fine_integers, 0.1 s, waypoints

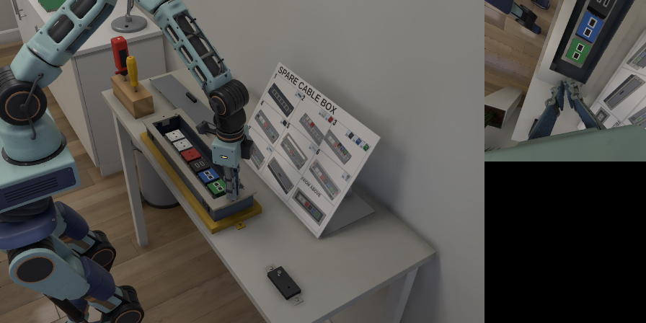R 430 -265 97, 3 2 -100, 75 66 4, 8. Base. Camera -25 -1100 974, 39 67 -64, 87 -50 0
43029,-26523,9654,12864,28425,547,770,0,0,0

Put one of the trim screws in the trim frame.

43072,-26548,9604,12948,28455,329,2389,44,8,-1
